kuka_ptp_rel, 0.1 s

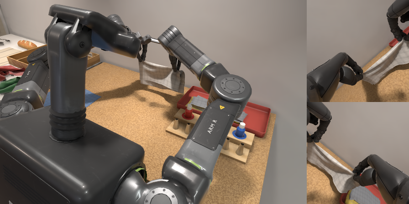R joints 117 5 -84 66 59 -74 57, 686 62 979, 20 3 -98, 97 13 20, 0, tips 15 37 125, 24 51 126, 7 51 126, -10 43 56, -22 42 51. L joints 110 45 -73 83 68 -70 31, 691 245 979, 19 -3 -98, -97 13 -19, 0, tips 15 -33 125, 23 -47 124, 7 -45 125, -10 -43 56, -22 -42 51. Torso joints 140. Base. Camera -103 -304 1380, 71 43 -56, 53 -85 3

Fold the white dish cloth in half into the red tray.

R: PTP_REL {A1 -0.27, A2 0.82, A3 0.16, A4 -0.21, A5 -0.22, A6 0.72, A7 -0.90}
L: PTP_REL {A1 -0.08, A2 -1.38, A3 -0.06, A4 -1.01, A5 -0.80, A6 0.43, A7 0.47}
